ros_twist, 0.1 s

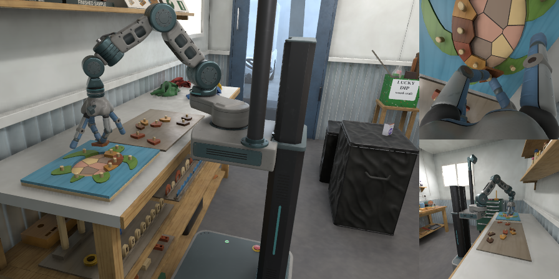R 505 183 882, -1 0 -100, 94 -35 0, 5, tips 0 -12 155, 109 0 150, 0 13 156, -98 0 156. Base. Camera -183 1101 1309, 26 -89 -36, -96 -29 3

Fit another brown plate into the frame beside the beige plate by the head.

twist: {linear: {x: 0.009, y: 0.042, z: -0.031}, angular: {x: 0.00, y: 0.00, z: 0.00}}
gripper: {position: 0.000}
thumb: {thumb_x: 0.000, thumb_y: 0.000, thumb_z: 0.000}
index: {index_x: 0.000, index_y: 0.000, index_z: 0.000}
middle: {middle_x: 0.000, middle_y: 0.000, middle_z: 0.000}
ring: {ring_x: 0.000, ring_y: 0.000, ring_z: 0.000}
cmd_vel: {linear: {x: 0.000, y: 0.000}, angular: {z: 0.00}}
